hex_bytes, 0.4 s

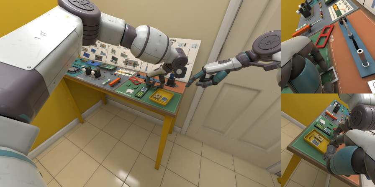R 319 295 443, -10 99 5, -87 -11 49, 0, tips 44 96 117, 40 136 150, 7 50 80. L 90 398 613, -1 100 1, 94 1 -34, 18, tips 24 -30 133, 26 -83 135, 8 -54 91. Camera 399, 0 59 81, 100 0 0

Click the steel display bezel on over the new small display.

800800800800800800FFF8008008008008008008008008007EE7EB70E80080080FFB68077BA7E680D8437E780D8037C3
